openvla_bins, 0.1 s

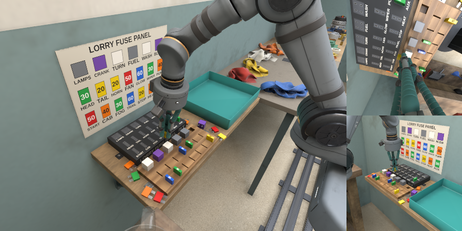R -26 59 659, -11 75 65, 93 -15 33, 11. Base. Camera 542, 3 -79 -61

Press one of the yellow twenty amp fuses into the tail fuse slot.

109 125 130 128 128 128 12 128 128 128
